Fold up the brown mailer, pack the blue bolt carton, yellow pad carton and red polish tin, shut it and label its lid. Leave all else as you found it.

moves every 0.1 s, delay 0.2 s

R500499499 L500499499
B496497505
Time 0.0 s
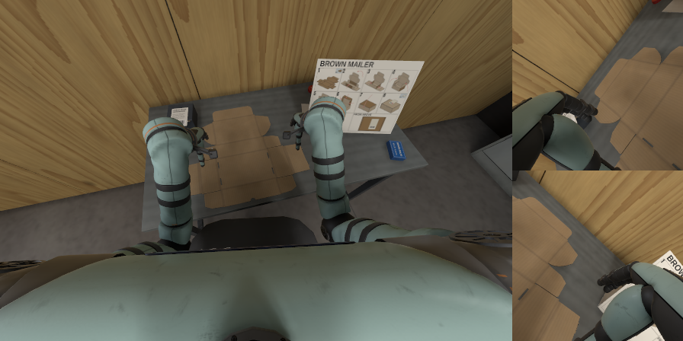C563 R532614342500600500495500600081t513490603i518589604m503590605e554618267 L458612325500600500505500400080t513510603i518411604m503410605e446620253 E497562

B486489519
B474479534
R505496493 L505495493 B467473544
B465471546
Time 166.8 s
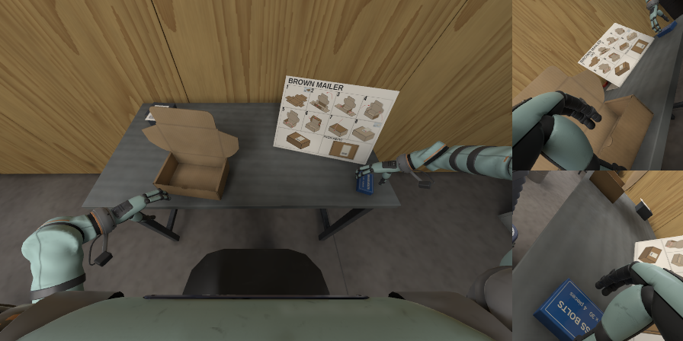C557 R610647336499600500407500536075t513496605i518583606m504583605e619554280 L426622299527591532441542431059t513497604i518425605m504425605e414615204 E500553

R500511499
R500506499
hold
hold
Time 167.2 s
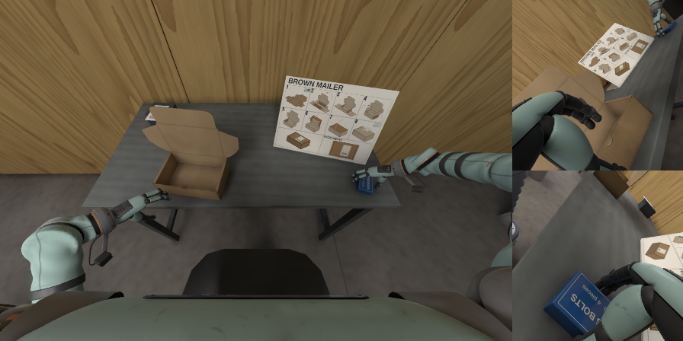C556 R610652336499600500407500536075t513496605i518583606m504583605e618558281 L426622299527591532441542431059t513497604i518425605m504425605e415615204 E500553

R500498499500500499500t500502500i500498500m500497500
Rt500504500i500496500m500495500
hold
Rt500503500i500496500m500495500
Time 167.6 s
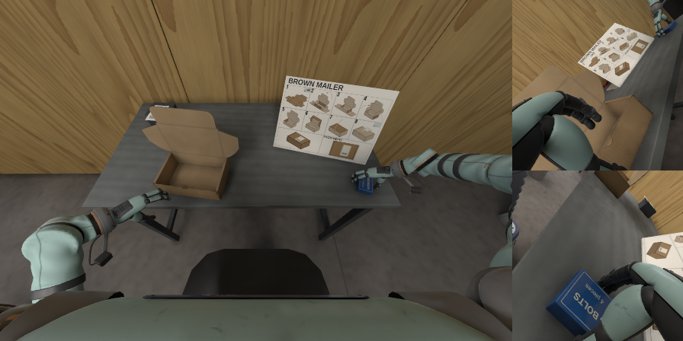C556 R610652336500600500407500536072t513497605i518581606m504582605e618558281 L426622299527591532441542431059t513497604i518425605m504425605e415615204 E500553

Rt500503500i500496500m500495500
Rt500503500m500495500
Ri500496499m500495500
Rt500503499i500496499m500495500
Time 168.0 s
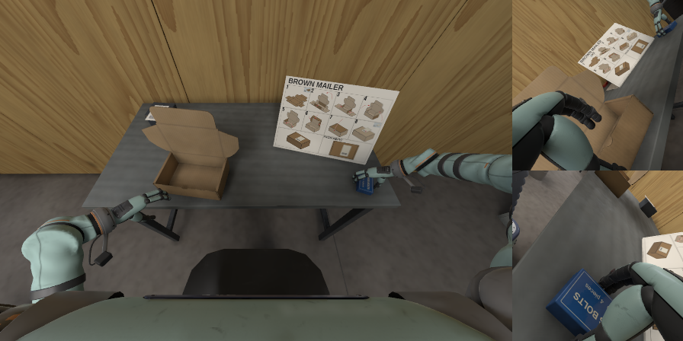C556 R610652336500600500407500536063t513501605i517576606m504576605e618558281 L426622299527591532441542431059t513497604i518425605m504425605e415615204 E500553

Ri500495500m500495500
Rt500503499i500494500m500495500
Rt500505500i500494500m500495500
Rt500501500i501500500m500495500
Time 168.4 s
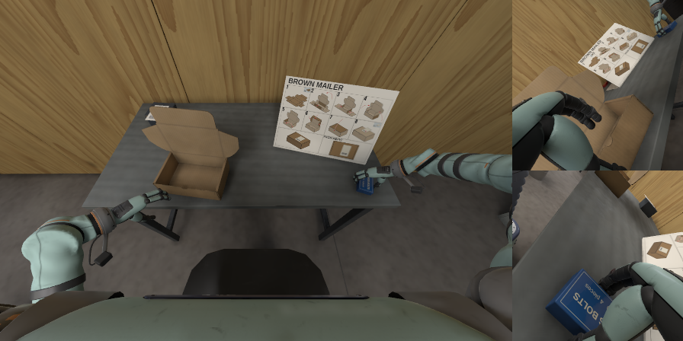C556 R610652336500600500407500536054t513505604i517571605m504571605e618558281 L426622299527591532441542431059t513497604i518425605m504425605e415615204 E500553

Rt500507500i500497500m500499500
Rt500515500i500492500m500497500
Rt501523498i499487499m500495499
Rt501523498i499486499m500493499
R499499500t501523497i500485498m500492498
Ri500485498
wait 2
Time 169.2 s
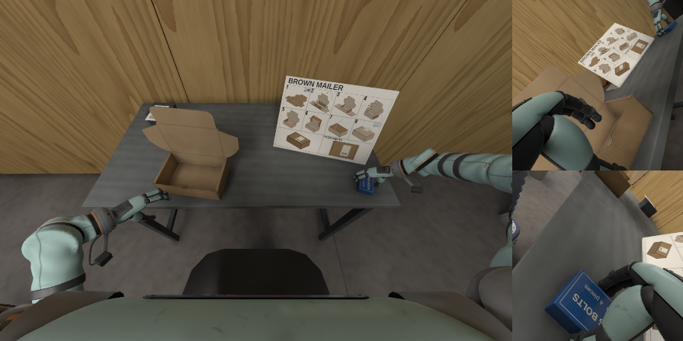C556 R610652336500600500407500536050t513507605i518569605m504569605e618558281 L426622299527591532441542431059t513497604i518425605m504425605e415615204 E500553

R500484499
R500469500
R499459499
R497454498
R489456496
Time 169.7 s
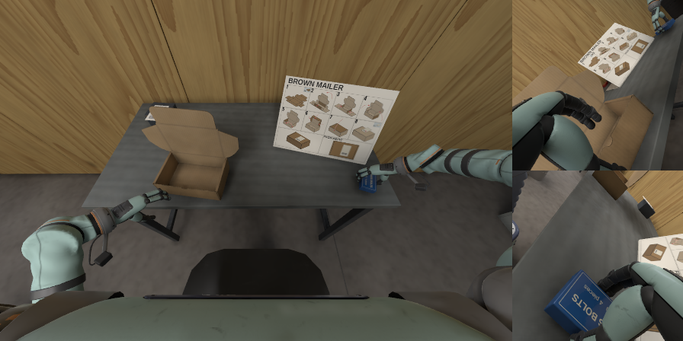C557 R610644336501600500407500536050t513507605i518569605m504569605e621549278 L426621299527591532441542431059t513497604i518425605m504425605e414615204 E500553

R480463494500499501500
R467474491
R455484488499498500500
R450488486e497483500
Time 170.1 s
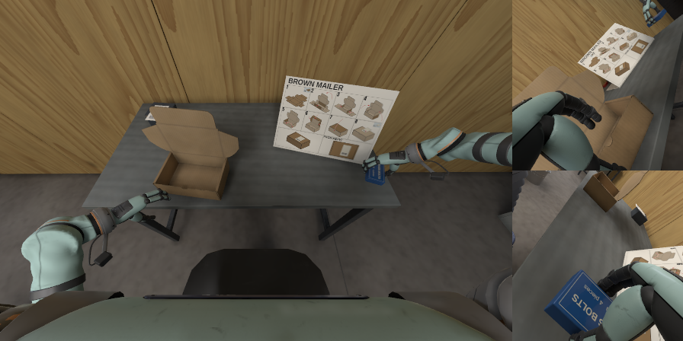C556 R604628335500600501407500536050t513507605i518569605m504569605e624536273 L426622299527591532441542431059t513497604i518425605m504425605e415615204 E500553

R449490486e496485502
R449490486500499501500e494488506
R449489486500498501500
R449489486500498501500
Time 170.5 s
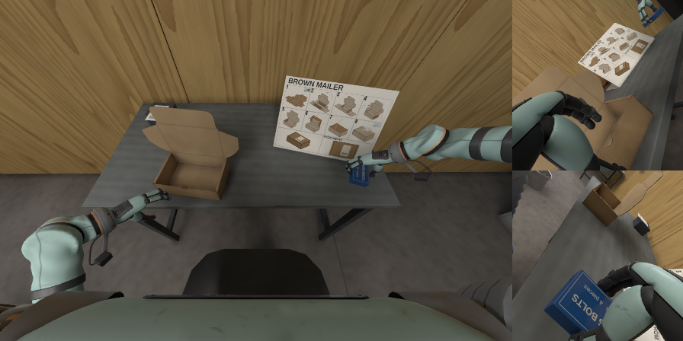C557 R583623329501600500406501534050t513507605i518569605m504569605e622529274 L426622299527591532441542431059t513497604i518425605m504425605e415615204 E500553

R449490485500498500500
R449490485500498500500
R450490486t502523497m500493499
R450491487500498501500
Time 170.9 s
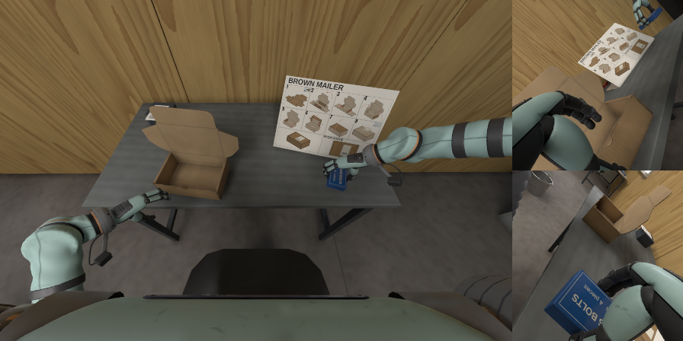C557 R560620323501600500405501532050t513507605i518569605m504569605e614522282 L426621299527591532441542431059t513497604i518425605m504425605e414615204 E500553

R449492488
R450494492500499500500
R450496496500498500500
R450498501
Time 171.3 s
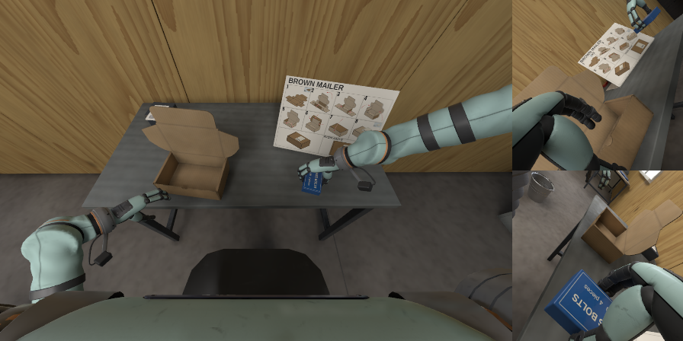C557 R538617318501600500404500530050t513507605i518569605m504569605e597514295 L426621299527591532441542431059t513497604i518425605m504425605e415615204 E500553

R450501505500499501500
R451503509500498501500
R451505513
R451505514501499501500
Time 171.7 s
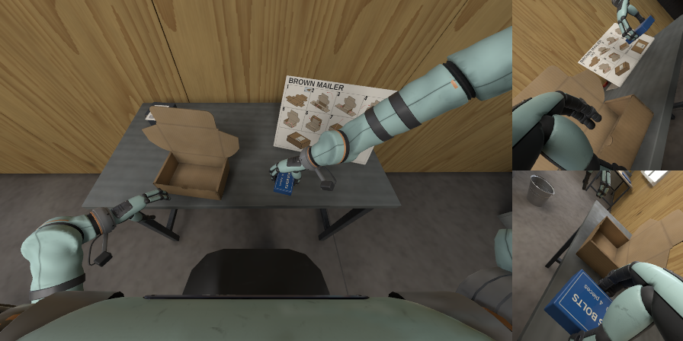C557 R516617320501600499404501527050t513507605i518569605m504569605e576514305 L426621299527591532441542431059t513497604i518425605m504425605e415615204 E500553

R450505514501499501500
R450506514501498501500
R451506515
R452505515501499501500
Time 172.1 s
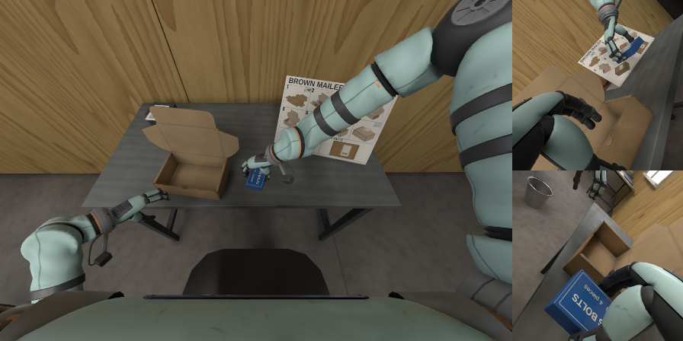C557 R493621326501600499403501525050t513507605i518569605m504569605e556520310 L426621298527591532441542431059t513497604i518425605m504425605e415615204 E500553

R451505515501499501500
R451505515501499500500
R451505515501498501500
R451505515e465533493
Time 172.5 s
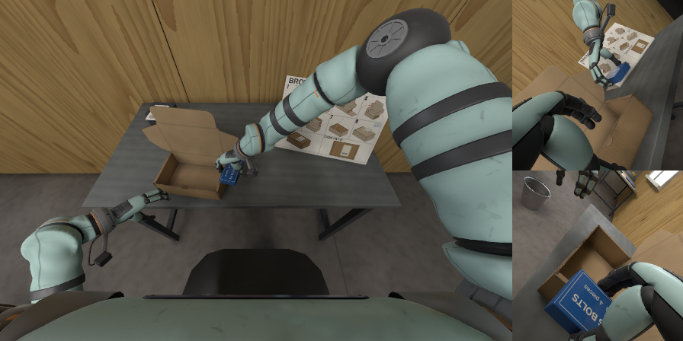C557 R471624333501600499403501523050t513507605i518569605m504569605e536528309 L426621298527591532441542431059t513497604i518425605m504425605e415615204 E500553

R455505514501499501500e468536491
R474502509
hold
R501497501
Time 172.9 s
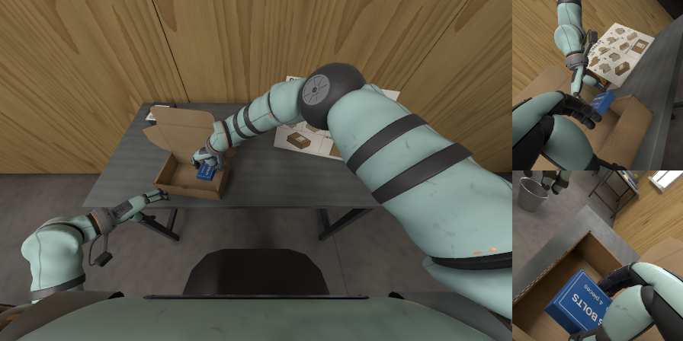C557 R451628338501600499402501520050t513507605i518569605m504569605e524540305 L426622298527591532441542431059t513497604i518425605m504425605e416615204 E500553

hold
hold
hold
hold
